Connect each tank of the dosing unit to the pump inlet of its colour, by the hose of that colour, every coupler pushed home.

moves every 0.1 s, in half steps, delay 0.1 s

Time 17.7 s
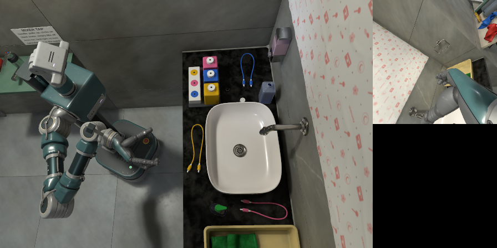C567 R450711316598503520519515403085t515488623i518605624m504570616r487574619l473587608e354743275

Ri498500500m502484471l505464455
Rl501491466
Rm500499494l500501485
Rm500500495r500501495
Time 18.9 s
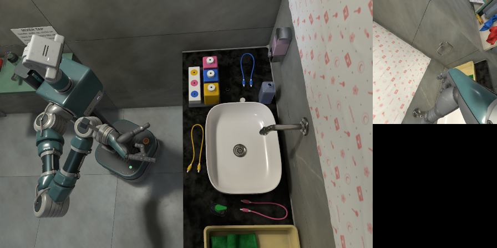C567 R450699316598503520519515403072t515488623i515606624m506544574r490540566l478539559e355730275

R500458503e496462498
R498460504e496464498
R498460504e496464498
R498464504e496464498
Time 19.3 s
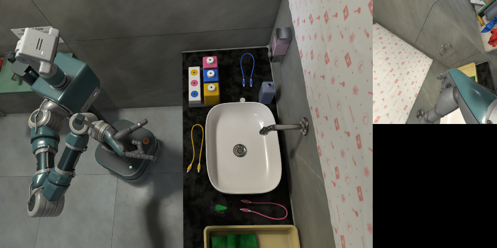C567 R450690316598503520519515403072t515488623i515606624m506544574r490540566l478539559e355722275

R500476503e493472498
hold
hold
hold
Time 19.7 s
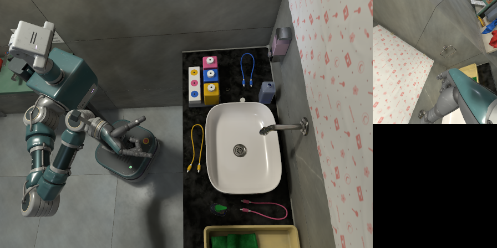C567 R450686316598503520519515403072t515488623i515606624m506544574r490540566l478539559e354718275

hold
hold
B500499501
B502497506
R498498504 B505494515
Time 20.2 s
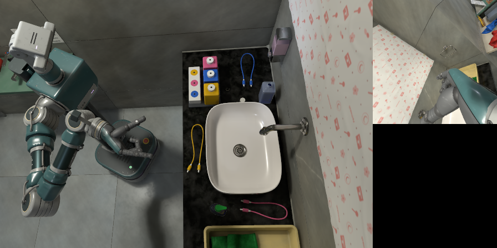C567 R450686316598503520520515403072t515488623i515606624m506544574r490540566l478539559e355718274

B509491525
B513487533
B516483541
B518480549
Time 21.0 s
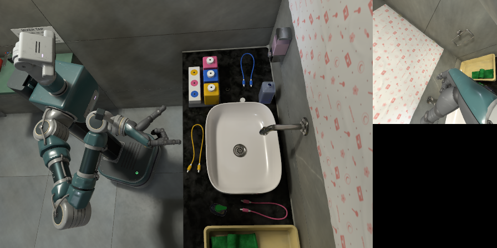C567 R473686329590502544543515411072t515488623i515606624m506544574r490540566l478539559e395718264

B529471578
B531469581
B532468583
B533468584
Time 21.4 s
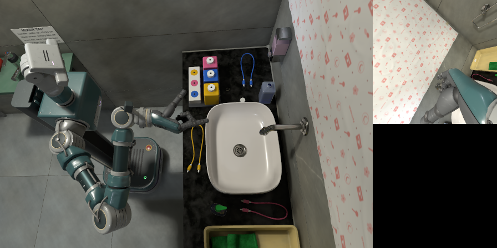C567 R492686345578503563562515423072t515488623i515606624m506544574r490540566l478539559e431718265

B533468585
B532468585
B531469583
B530470580
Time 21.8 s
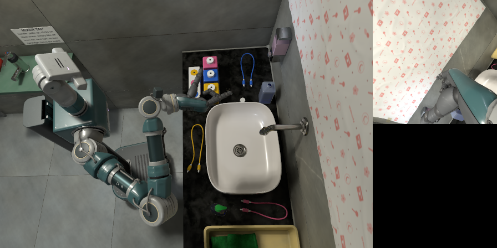C567 R508686367560503580579515441072t515488623i515606624m506544574r490540566l478539559e468718274

B529471577
B528472573
B526474568
B523476561
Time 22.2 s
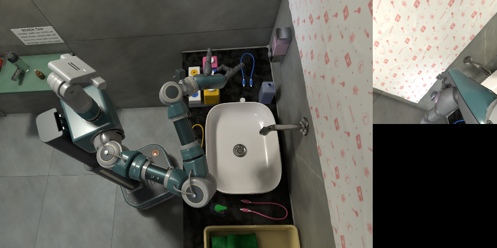C567 R516686389541503591590515460072t515488623i515606624m506544574r490540566l478539559e497718290

B520479555
B518481548
B515484540
B511487531
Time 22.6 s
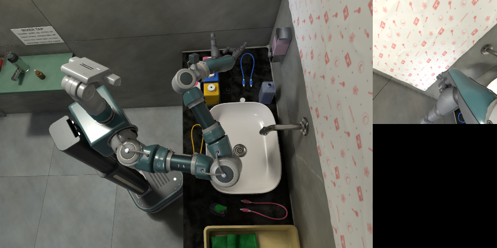C567 R519686404527503596595515473072t515488623i515606624m506544574r490540566l478539559e512718300

B508491523
B505495514
hold
hold
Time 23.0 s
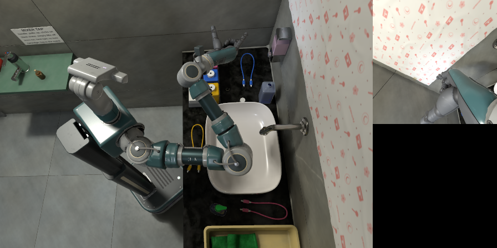C567 R520686412520503598597515480072t515488623i515606624m506544574r490540566l478539559e520718308

hold
hold
hold
hold
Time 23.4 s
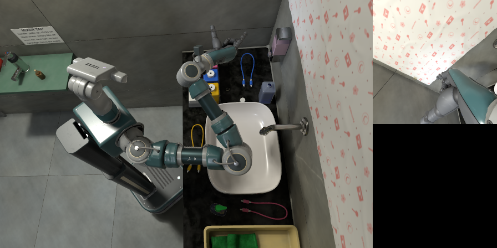C567 R519686412520502598597515480072t515488623i515606624m506544574r490540566l478539559e520718308

hold
hold
R501506489502504509500t500503501i500497501
R510514477503508520500t500509502i500492502
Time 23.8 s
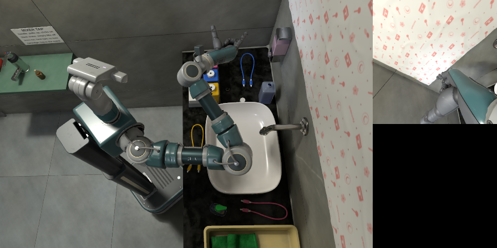C567 R520687412521503598596518479071t515488623i515605624m506544574r490540566l478539559e520718308

R519524462506512533500t500511501i500489501
R523530452508516542500t500511500i500487498
R526536442510518548500t500509497i500489493
R526540436511520550500t500509492i500488486
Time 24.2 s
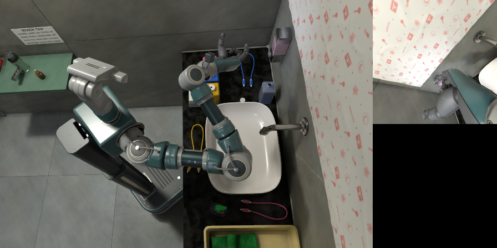C567 R526693402530504595584545471048t515503624i515588622m506544574r490540566l478539559e519721302

R527544433512522551500t501512484i501489485
R524546433512524551500t500510485i501490490
R520548431512526551500t500510490i501490496
R516548429511526550500t501511496i501494499
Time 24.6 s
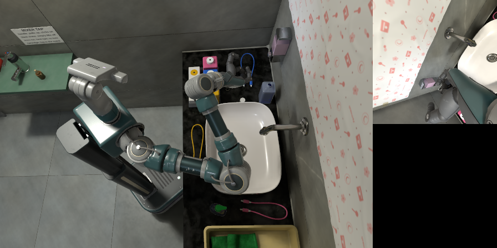C567 R532703387544510589556575464026t516517607i516573608m506544574r490540566l478539559e517725292

R512548427513528549500t501508499i501495500
R509550427513530549500t500502500
R506550427511532547500i500498500
R503552426512534544500t500499500
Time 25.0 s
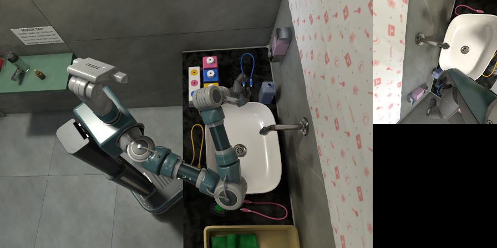C567 R535714371557520580518592464018t516523607i517568608m506544574r490540566l478539559e512727279

R499552427512536544500i500498499
R496552427510538543500t501508498i501491497m500500498r500500498l501501498
R495552428508538542500t500503500i500499500m500500501r500501500l501500500
R492554428508540542500t501507498i501496498m500500499r500500499l500500499
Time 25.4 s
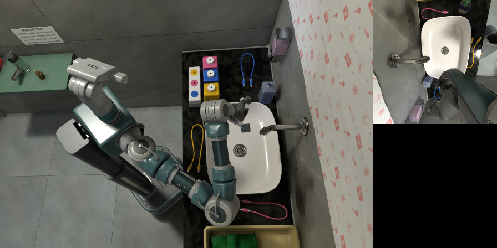C567 R536726354569534564480594472011t517528606i518563606m506543573r490540565l479539558e503728266

R490554429508542539500t500499501i499504502m500500501r500500501l500500501
R490554429507542538500
R491554431507542538500
R494552434507544538500
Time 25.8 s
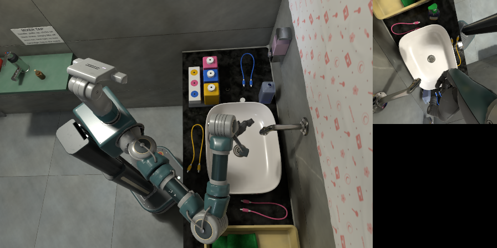C567 R535737340573549547452586486012t517527606i517566608m506543574r490540566l479539559e495726257

R497552434507544538500
R500554434504544538500e452490464
R504554434506544536500
R505554435506544536500
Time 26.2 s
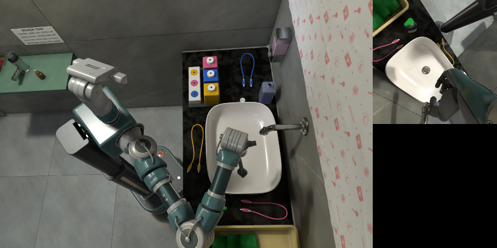C567 R535751324568569524427567513013t517527606i517567608m506543574r490540566l479539559e482723247

R508556435506546536500
R509556437504546535500
R509556437504546535500
R511556436506546533500
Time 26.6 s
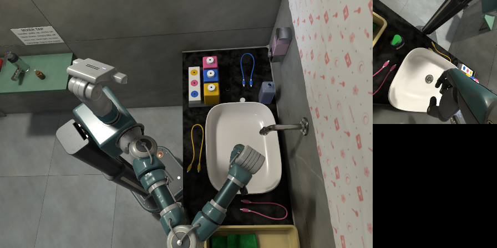C567 R536763309553585506421546541013t517527606i517567608m506543574r490540566l479539559e475719244

R512556437506546533500
R512558437506546533500
R510560439504546535500
R512560440505548532500e507506502
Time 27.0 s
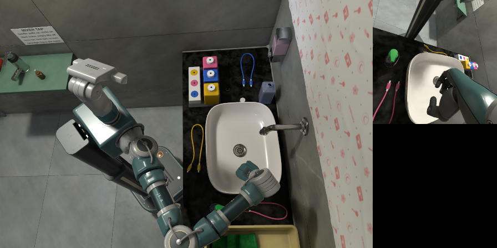C567 R538776295530595496431525568013t517527607i517567608m506543574r490540566l479539559e474718243

R510562441505548532500
R510562441505548532500
R510564441502548532500
R511564446502548532500
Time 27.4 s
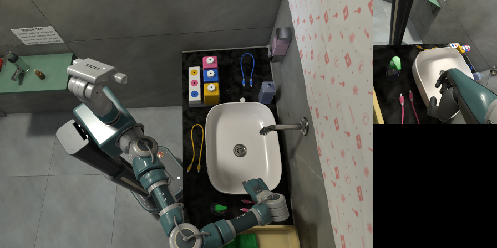C567 R540790282505600493455509589013t517527607i517567608m506543574r490540566l479539559e477719244

R509566450501548530500
R507570454501548530500
R508574461498548530500
R507576469498548530500
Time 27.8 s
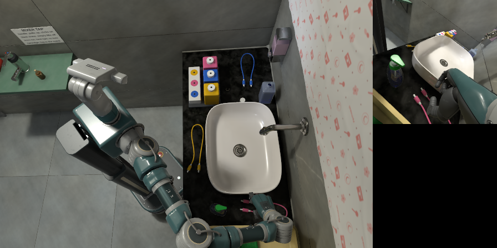C567 R541805272480598496488502599013t517527607i517567608m506543574r490540566l479539559e484724249

R505574484495542526500
R501568494493534523500
R498554504494524518500
R497536505496516511500
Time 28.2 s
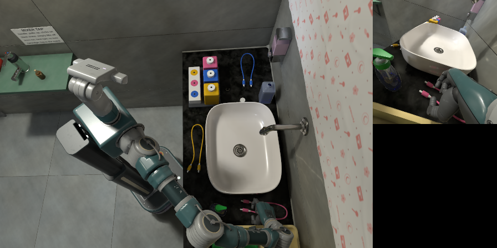C567 R542819270462592500514505599013t517527607i517567608m506543574r490540566l479539559e492731254

R498518504497508505500
hold
hold
hold
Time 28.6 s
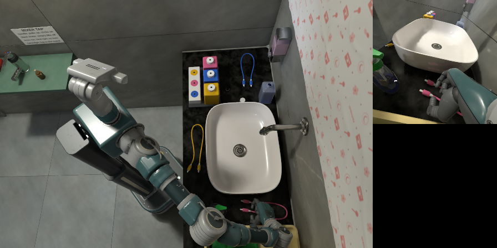C567 R542822271460591500517507598013t517527607i517567608m506543574r490540566l479539559e493732255

hold
R496498501
R494496502
hold
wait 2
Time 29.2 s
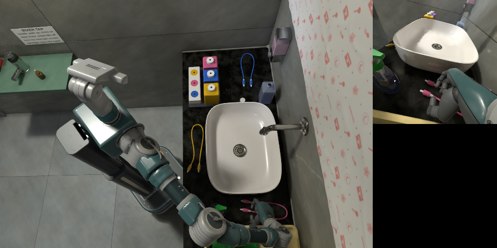C567 R541821271460592500517507598013t517527607i517567608m506543574r490540566l479539559e493732255

R497520505500500497500t500501499i500498499
R497544510t501505499i501495498m500500499r500500499l500500499
R497558510500500497500t500502499i500498499m500501500r499500500l501500500
R498558507t500500501i500501501m500500501l500500501
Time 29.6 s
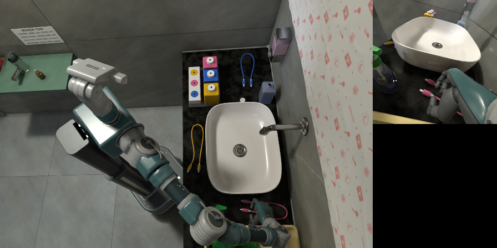C567 R541827272461592501517507598009t518529606i518564607m506543573r490540566l479539559e495736258

R494546505m500500501r500500501l500500501
R492532503
R493516501
hold
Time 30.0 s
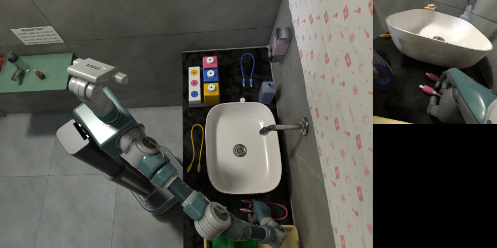C567 R541836272461592501517506598011t517528607i518566608m506543574r490540566l479539560e497740260

hold
Rt500505499i500495500
R498502501497500500500
Rt500504500
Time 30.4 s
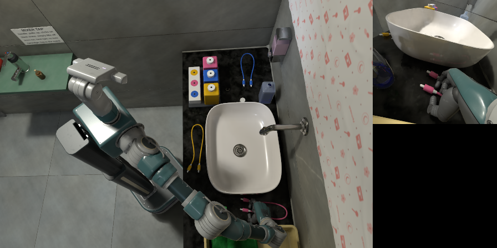C567 R541836273462592501517506598007t517531606i518563607m506543574r490540567l479539560e497740260

Rt500502500i500496501
R496500498499500498500i500496501
Rt500502500i500496501
Rt500503500i500495500
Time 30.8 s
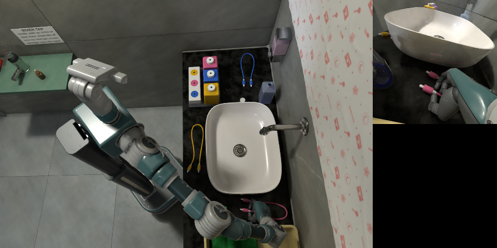C567 R541836273462593500517507598002t517534606i518559608m506543574r490540567l479539560e497740260

Rt500503500i500495500
Rt500503500i500495500
Rt501504497i501495497m500500499r500500498l500500499
R494500499t502512493i503489493m500500497r500500497l500500497
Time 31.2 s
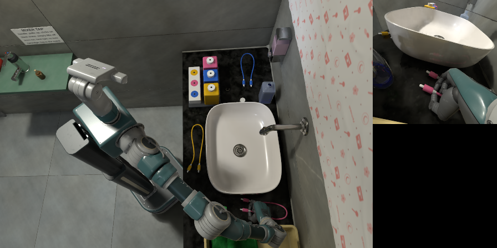C567 R541836273463593500517507598000t517536607i519555608m506543574r490540566l479539560e497740260

R493492501501500492500t503520487i504482487m500500497r500500497l501500497
R490482500502502480500t503524483i505478483m500500497r500500497l501501497
R487466500504502466500t502520487i504481487m500500497r500500497
R483452501507502457500t502516491i503485491m500500497r500500497l501500498
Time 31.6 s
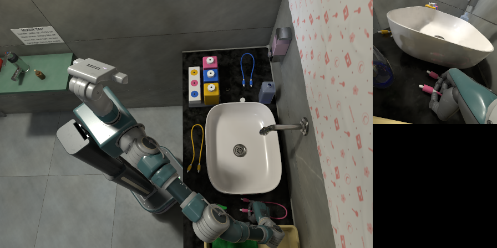C567 R541835272471596501518504598000t518538605i519554606m506543570r490540562l479540556e492732254

R480440498505502448500t501512494i502488494m500500497r500500497l500500498e427424445
R478436494504502444500t501513493m500500497l500500498
R478436492502500440500t502516491i503485491m500500497r500501497l500500498
R481440489500498442500t501513492i502487492m500500497l500501498
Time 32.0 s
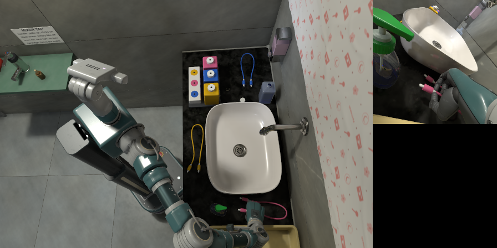C567 R538823272509600504519494598000t518537606i519554608m506543566r490540559l479540553e474716243

R485444494500494442500t502516490i503485490m500500497r500501498l500501498
R487446500500488442500t501514492i502487492m500501498r500501498
R485444510503482442500t501512493i502488493l500501499
R481442518503478445500t502515491i503486491m500501499r499501499e399546475
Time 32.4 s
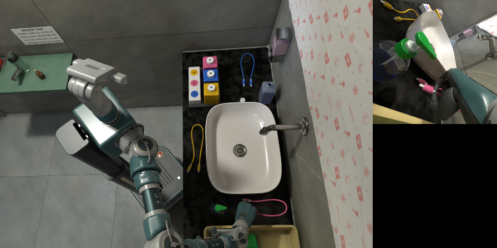C567 R537811271549587506509488599000t518537606i520554608m506544563r490541556l478541551e452716236

R472444529503472449500t502517489i503484489r499502499e411546483
R464446541504466454500t503520487i504482487
R456446557504458459500t503522485i505480485r500501500
R449448571502454463500t503524483i505478483
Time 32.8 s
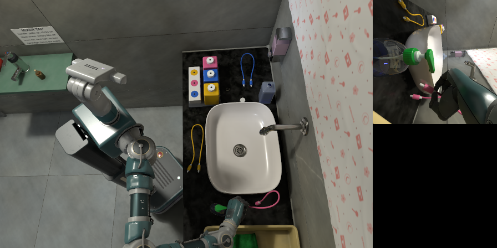C567 R531798278574564522483486598000t518538606i519554607m506545562r490543556l478542551e435723234

R444452584501452472500t504525482i506477482
R442456591500452480500
R443464596499454488500e510486500
R445470599497456492500e520488500
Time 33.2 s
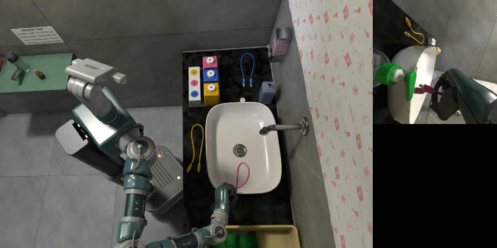C567 R519788296573550547449493586000t518538606i519554607m506545562r490543556l478542551e433721234

R448476602496454495500
R449480603499454498500t503524483i505478483
R451484607500454500500t502520487i504481487
R455488608500456500500t502519488i504482488
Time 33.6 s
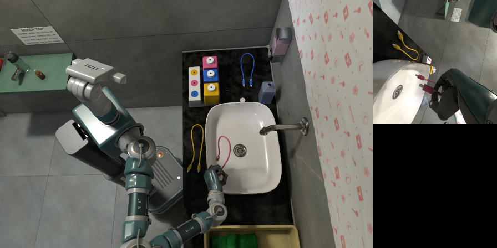C567 R508783318555549567424496565000t518538606i519554608m506545562r490543556l478542551e443719234

R459490610503456500500t502515491i503485491m500501499r500501499l500501499e597518513
R461492612502456503500t501513493i502488493l500500499e608528522
R465490614502458503500
R467490614502462503500m500500501
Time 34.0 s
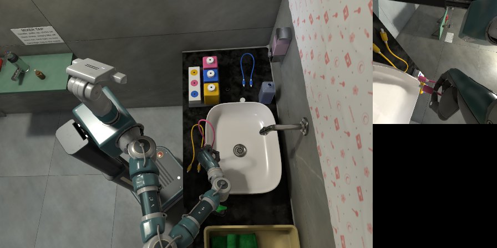C567 R498781342531549582408495538000t518537607i519554608m506546561r490544555l478542550e465723239

R469488616502468503500
R471486616504472502500t502514492i502486491r500499501l501500501
R474486617504476502500
R477488617504480499500t503517490i503484489
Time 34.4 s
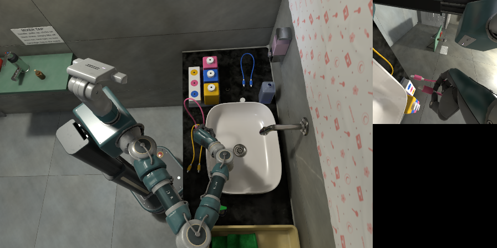C567 R492779366510547588402492515000t517537606i519554608m506546562r490543556l478542550e490729253

R481490619506484501500t503519488i504482487
R487490619508486501500t504521486i505480485
R494492619508490501500t504523483i505478482e575524609
R497496619510492500500t505525481i506477480e563522610
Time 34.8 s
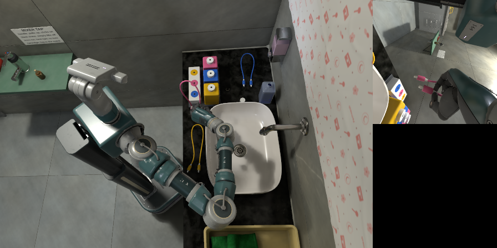C567 R489777392499543590400491503000t517538606i519553608m506546562r490543556l478542551e509736275

R502500620511494501500e552524609
R507504619514496502500
R508506618514498502500
R511508618513500500500
